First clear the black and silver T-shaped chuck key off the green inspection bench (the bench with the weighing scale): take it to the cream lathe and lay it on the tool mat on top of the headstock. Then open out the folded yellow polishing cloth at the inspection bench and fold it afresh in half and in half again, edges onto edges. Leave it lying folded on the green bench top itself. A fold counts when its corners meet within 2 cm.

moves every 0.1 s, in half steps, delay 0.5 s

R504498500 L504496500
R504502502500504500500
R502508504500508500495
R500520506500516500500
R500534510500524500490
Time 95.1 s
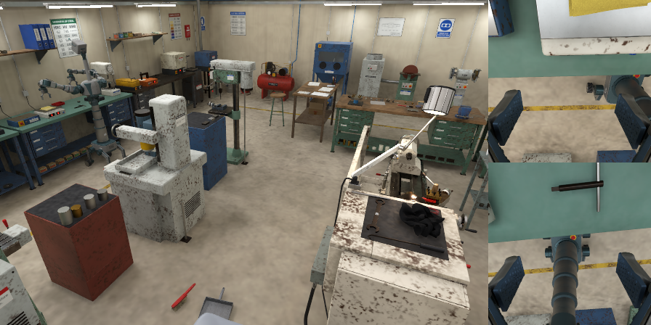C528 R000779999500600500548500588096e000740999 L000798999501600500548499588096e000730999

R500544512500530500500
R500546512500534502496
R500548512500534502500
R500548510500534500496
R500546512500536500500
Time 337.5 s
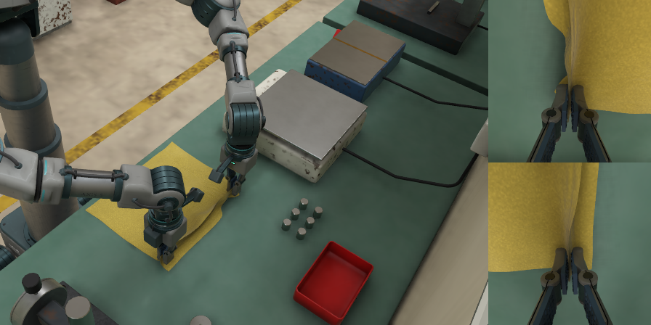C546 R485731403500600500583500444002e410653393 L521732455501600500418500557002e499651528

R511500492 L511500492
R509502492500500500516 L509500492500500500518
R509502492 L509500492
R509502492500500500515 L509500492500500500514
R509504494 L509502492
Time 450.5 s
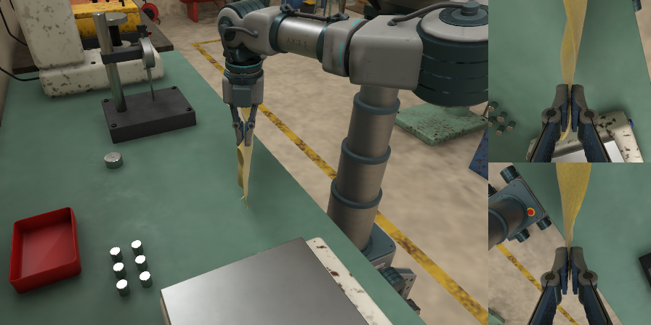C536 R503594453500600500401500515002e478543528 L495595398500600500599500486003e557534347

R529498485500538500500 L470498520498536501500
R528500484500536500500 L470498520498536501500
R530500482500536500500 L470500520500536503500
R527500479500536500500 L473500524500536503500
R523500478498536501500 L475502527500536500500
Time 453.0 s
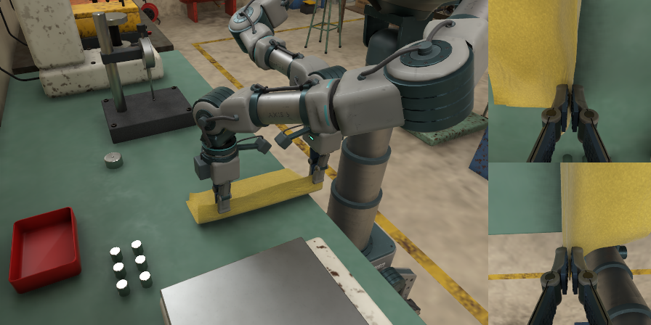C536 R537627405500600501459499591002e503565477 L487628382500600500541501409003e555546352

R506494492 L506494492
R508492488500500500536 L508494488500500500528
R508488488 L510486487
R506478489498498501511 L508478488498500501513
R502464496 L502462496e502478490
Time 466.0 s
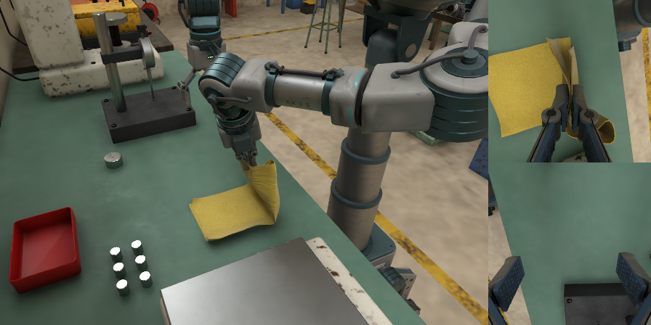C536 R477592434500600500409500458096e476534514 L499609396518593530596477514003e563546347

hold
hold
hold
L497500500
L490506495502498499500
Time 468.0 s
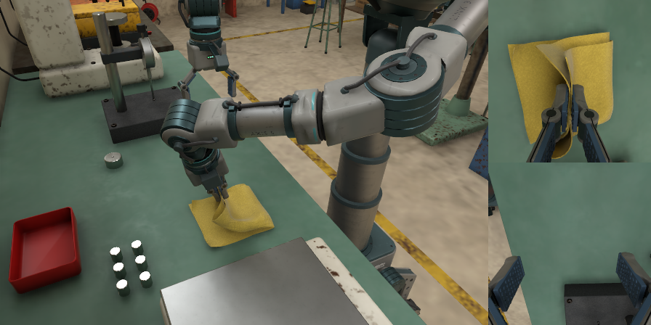C536 R477592434500600500409500458096e476534514 L484624388519593532592472526003e551552359

hold
hold
hold
hold
L501500502500498500500
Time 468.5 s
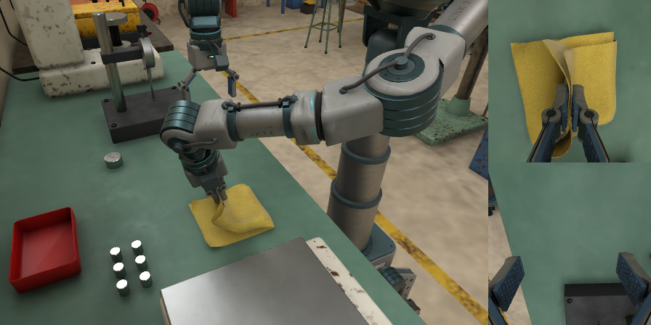C536 R477592434500600500409500458096e476534514 L484624388519593531592473527003e551552359

L497504500497494500500
L492512499494490500500
L487516498493486498500
L486520499492484499500
L487518498492484499500
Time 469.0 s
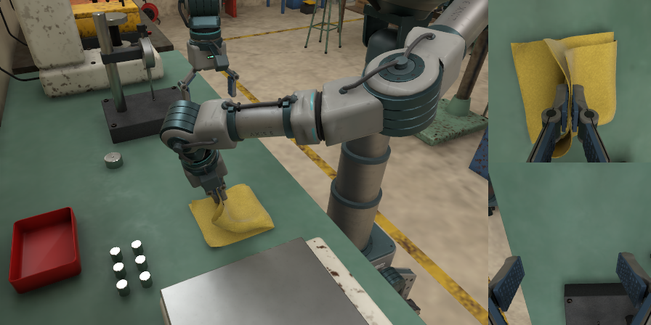C536 R477592434500600500409500458096e476534514 L484624388518593531592473527003e551552359

L492514499494488500500
L494506500496492501500
hold
L501498502
L503498500
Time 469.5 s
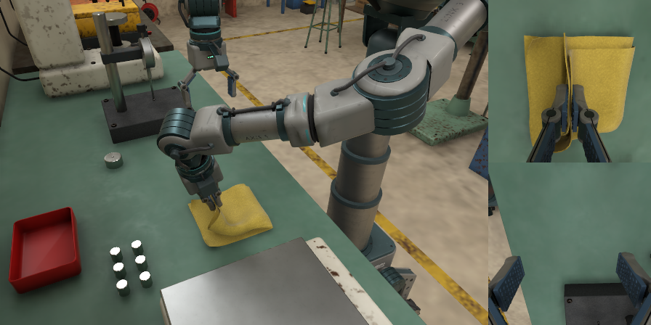C536 R477592434500600500409500458096e476534514 L480630387516595527588473540003e548554363

hold
hold
hold
L501496502500502500500
L500498500503502500500
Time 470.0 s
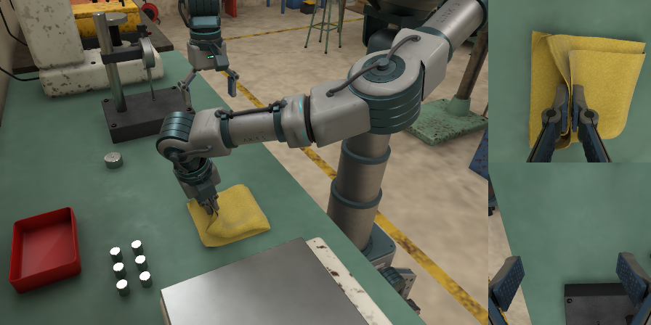C536 R477592434500600500409500458096e476534514 L479631387515595526586475543003e548554364

L497498500504502502500
L496498498505504503517
L490496495
L485494495500500500540
L481490493500500500500
L478488493498500501525
L482488492497500505500
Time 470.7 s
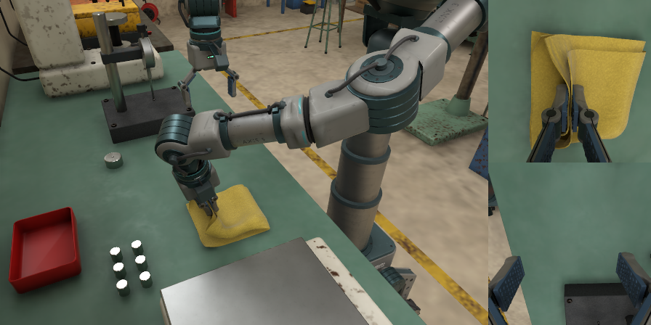C536 R477592434500600500409500458096e476534514 L479631386515595528587474542003e547554365

L488486495495500510500
L496480495495500510500e507488483
L502472496495500510500e512484474
L506456492495500512500e521480460
L511442488493500514509
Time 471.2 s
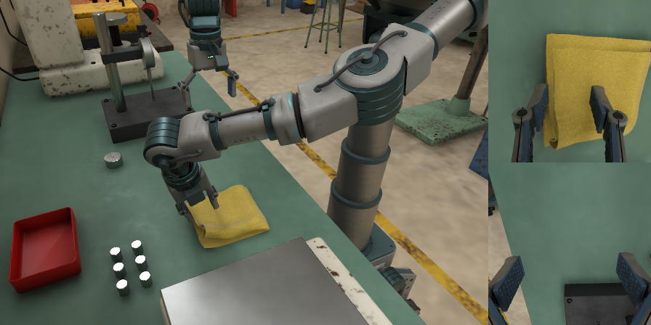C536 R477592434500600500409500458096e476534514 L473630384514595529588474540055e542553370

L521430479489500512500
L535426470485500507523
L550424463483502504500
L560424456482502500515
L563428454482500497500
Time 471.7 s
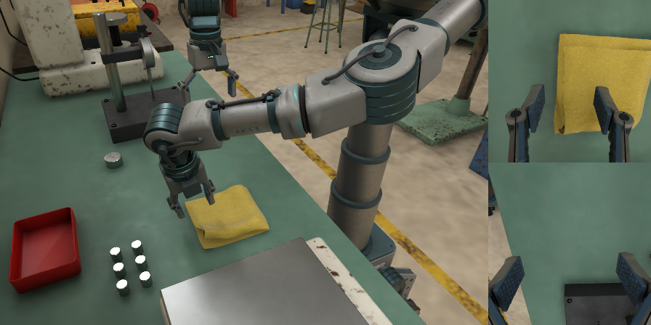C536 R477592434500600500409500458096e476534514 L472623382505597524590485541055e549548359

L558434458482500497511e540456463
L545448469485502497500
L530464482490500498500
L515482493
hold
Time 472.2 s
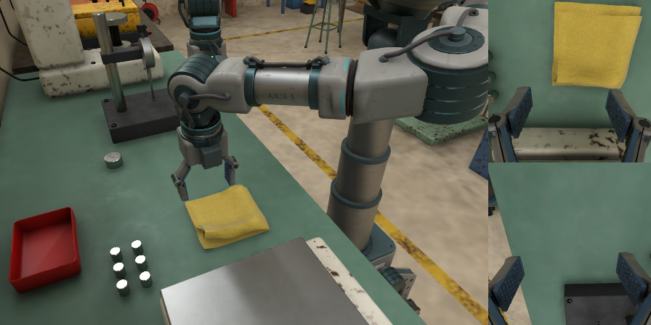C536 R477592434500600500409500458096e476534514 L483604372499600509591497542091e562538344

hold
L501496504
hold
hold
L497510505499502498492
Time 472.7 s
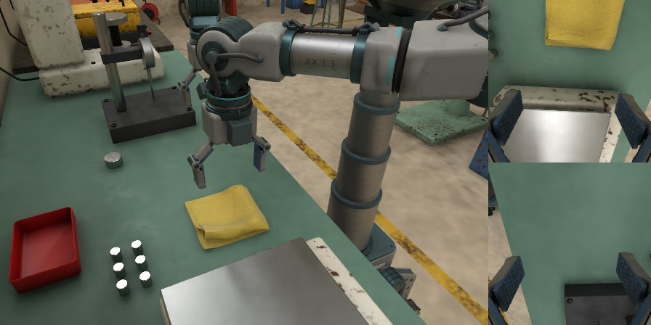C536 R477592434500600500409500458096e476534514 L492594365499600500591501542096e568532340

L494530508499502498472
L490558513500500500500
L486578517500500500467
L483588520
L484588519501500502483
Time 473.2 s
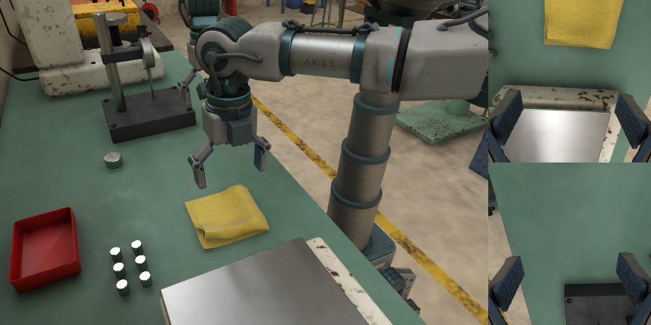C536 R477592434500600500409500458096e476534514 L491595366500600500591500541094e567533340

L489578518500500503500
L492564515e481528524
L495548512
L498536513
L496524514
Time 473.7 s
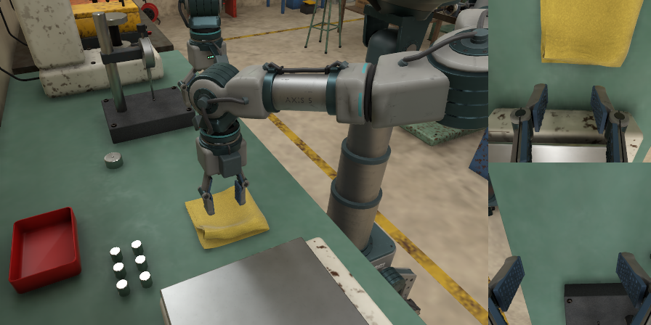C536 R477592434500600500409500458096e476534514 L487616370501600500591499541043e562543346

L496516514
L497514515500500500500
L496514517
L495512515
L496510514
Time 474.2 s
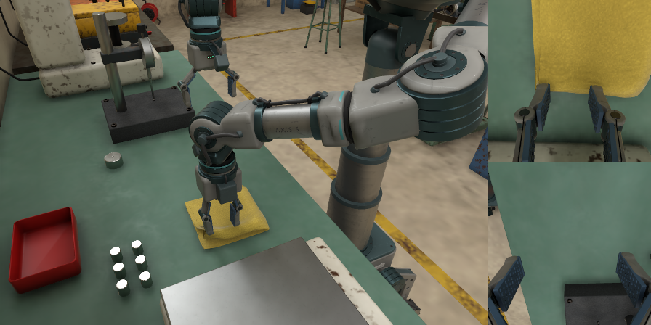C536 R477592434500600500409500458096e476534514 L486629372501600500591500541043e559548350

L498508513
L499504508
L501500504
hold
hold
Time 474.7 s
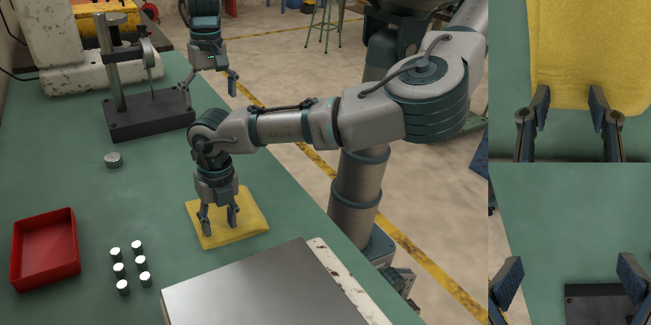C536 R477592434500600500409500458096e476534514 L484634376501600500591499541043e556551354

hold
L501492502
L501484502
L501476502
L503468503500500500506
L504456502
L506444498500500500519
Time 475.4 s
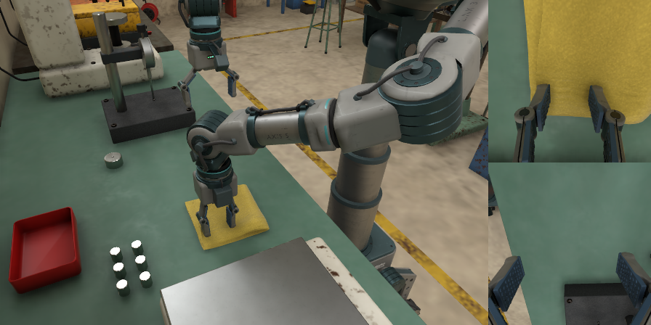C536 R477592434500600500409500458096e476534514 L484635377500600500591500541043e556552354

L509430495
L512418492500500500521e507460478
L515412493e507456478
L513412491499500498521
L513414491
